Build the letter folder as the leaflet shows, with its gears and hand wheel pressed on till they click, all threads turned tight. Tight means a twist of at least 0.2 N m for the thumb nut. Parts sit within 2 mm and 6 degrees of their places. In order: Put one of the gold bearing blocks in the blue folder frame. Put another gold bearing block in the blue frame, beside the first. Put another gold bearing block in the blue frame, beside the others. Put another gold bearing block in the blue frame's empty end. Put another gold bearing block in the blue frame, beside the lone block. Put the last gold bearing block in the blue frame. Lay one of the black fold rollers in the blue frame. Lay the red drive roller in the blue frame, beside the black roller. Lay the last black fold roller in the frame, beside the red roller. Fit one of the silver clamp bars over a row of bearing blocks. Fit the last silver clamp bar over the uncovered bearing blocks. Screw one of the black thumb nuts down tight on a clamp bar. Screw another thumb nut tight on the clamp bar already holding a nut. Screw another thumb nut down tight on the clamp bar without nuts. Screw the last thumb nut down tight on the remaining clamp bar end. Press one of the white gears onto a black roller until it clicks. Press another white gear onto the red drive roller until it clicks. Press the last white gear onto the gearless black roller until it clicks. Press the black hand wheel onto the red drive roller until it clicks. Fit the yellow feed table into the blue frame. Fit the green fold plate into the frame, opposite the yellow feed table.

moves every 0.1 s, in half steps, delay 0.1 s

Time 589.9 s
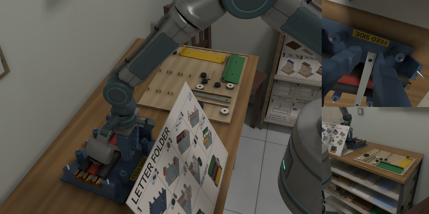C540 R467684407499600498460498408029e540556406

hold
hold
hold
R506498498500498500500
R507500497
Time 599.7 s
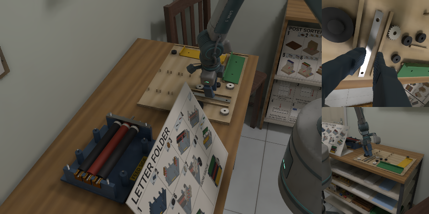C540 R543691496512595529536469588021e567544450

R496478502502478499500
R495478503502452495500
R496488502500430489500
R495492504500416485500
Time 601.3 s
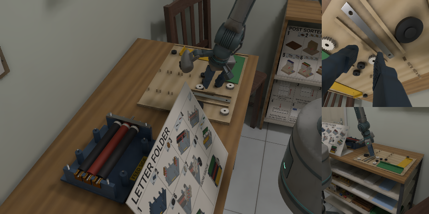C540 R538687499479595525408489463036e577540453

R496500499509410486500
R497500498510408487500
R498500499510408488500
R499500498512408487500
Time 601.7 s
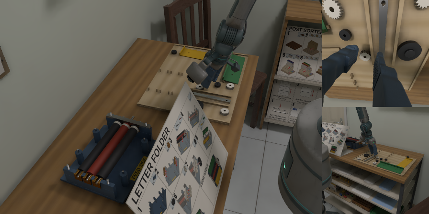C540 R537687500476596516448502414036e579540456

R497498499513408486500
R497498499512408485500
R500500500512410486500
R500500500512410486500
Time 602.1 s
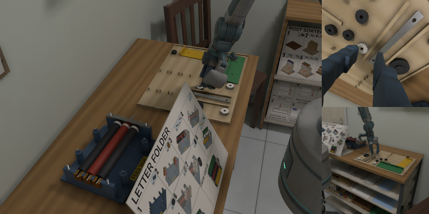C540 R536687500476597510503511401036e579541457

R498498502513410486500
R497496501512408483500
R499498502512410484500
R499498502511416483500
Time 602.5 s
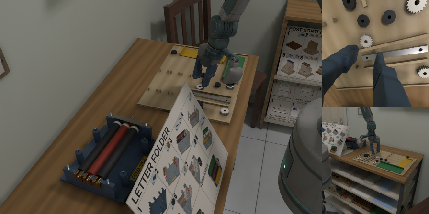C540 R535687501483598505570515430036e578543458

R497498505509428486500
R487498513509452492500
R480498519506478499500
R486498512504494500500
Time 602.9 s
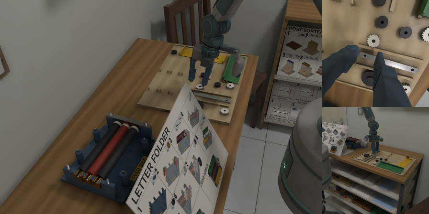C540 R533688503487599505591514461036e576545459

R495496504
hold
hold
hold
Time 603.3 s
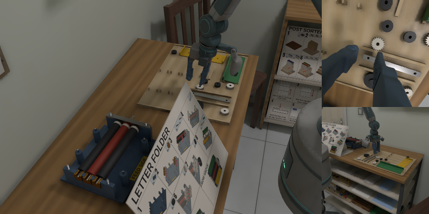C540 R532687504488599506591514461036e575545459

B496502500
B485508500
B471516500
R506494493 B461521500
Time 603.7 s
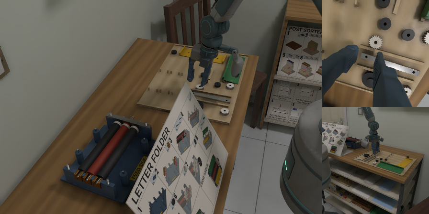C540 R534688502488599506591513461036e577545457

B460522500
B469517500
B484509500
hold
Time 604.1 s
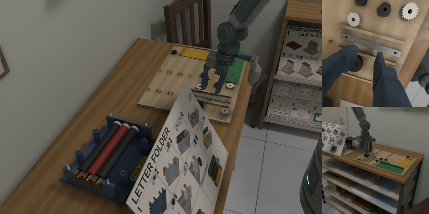C540 R546687488487599506591514461036e587545444

hold
hold
hold
hold
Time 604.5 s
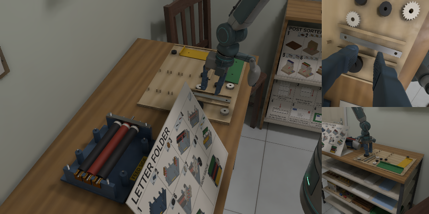C540 R545688489487599506591514461036e588545443

hold
hold
R491498510
R480498521
R470508529
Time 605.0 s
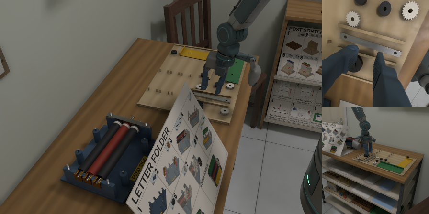C540 R544688490487599506591514461036e587547444

R470516529
R481524518
R492524507
hold
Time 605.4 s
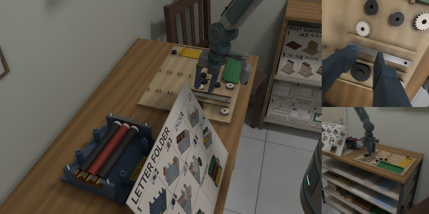C540 R539692495488599505591513461036e584552447

R501504497
hold
hold
hold
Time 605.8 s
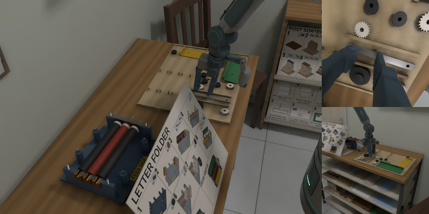C540 R539693495487599506591514461036e584553448

R501506497
R501514497498500501500
R501518497
R502514499
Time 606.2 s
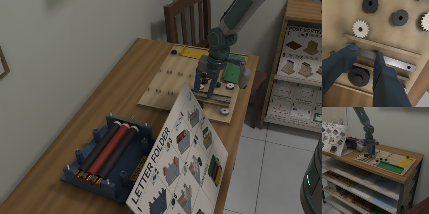C540 R539696495487599505591514461036e583555449

R503508497
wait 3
R501502497
R494500502
R485500506
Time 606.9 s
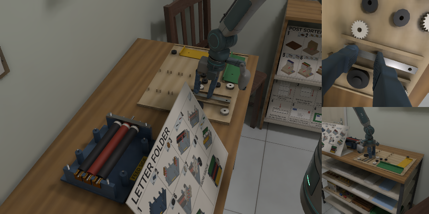C540 R539697495487599505591514461036e583555449

R479502508
R479500508
R478500509
R476502509
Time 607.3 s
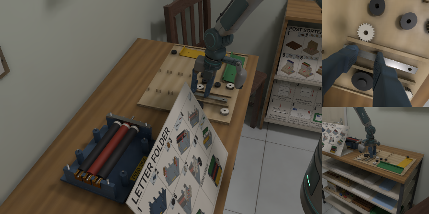C540 R536697497487599505591513461036e582557450

R478502509
R478502509
R478502509
R478502509
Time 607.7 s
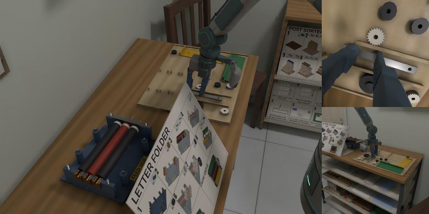C540 R531697499488599505591513461036e580560450

R478502509
R478502509
R478502509
R478502511
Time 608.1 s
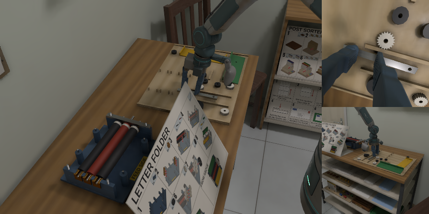C540 R527697501488599505591513461036e578562450

R478502511
R478502511
R476502511
R476502511
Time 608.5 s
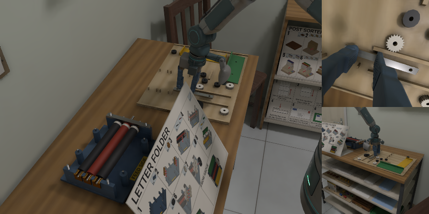C540 R522696504487599505591513461036e576566451

R478502511
R478502511
R478502511
R479502508
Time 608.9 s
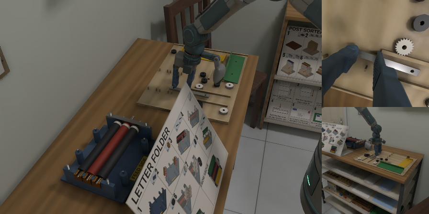C540 R518696506487599505591514461036e574568452

R478502509
R478502509
R478502509
R479502508
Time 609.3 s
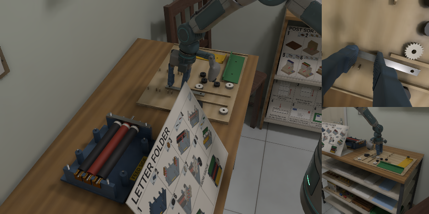C540 R513696509487599505591513461036e572572452

R479502508
R481502507
R488502502
R496500500
